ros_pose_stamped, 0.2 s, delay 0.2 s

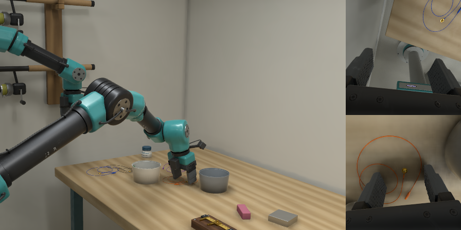R 842 -144 22, 26 0 -97, -1 -100 0, 66. L 629 278 206, 0 0 -100, 0 -100 0, 94. Camera -269 -1138 521, 71 68 -17, 69 -72 3
right_pose: {position: {x: 0.8421, y: -0.1435, z: 0.0220}, orientation: {x: -0.992, y: 0.005, z: -0.129, w: 0.000}}
right_gripper: {position: 0.0658}
left_pose: {position: {x: 0.6292, y: 0.2784, z: 0.2061}, orientation: {x: 1.000, y: 0.000, z: 0.000, w: 0.000}}
left_gripper: {position: 0.0940}

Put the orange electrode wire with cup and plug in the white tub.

right_pose: {position: {x: 0.8421, y: -0.1435, z: 0.0165}, orientation: {x: -0.992, y: 0.004, z: -0.129, w: 0.000}}
